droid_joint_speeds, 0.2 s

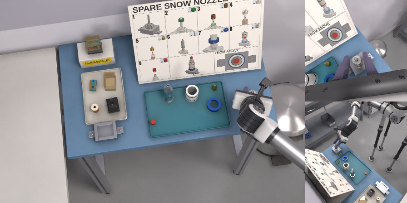R joints 92 95 -86 123 -123 72 69, 716 -277 952, 58 -34 -74, -52 -86 0, 34. Torso joints 598. Camera 218 137 2465, 35 -6 -94, -28 -96 -4

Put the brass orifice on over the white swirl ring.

[0.04, 0.02, 0.04, 0.08, 0.03, 0.04, 0.03, 0.70, 0.000]
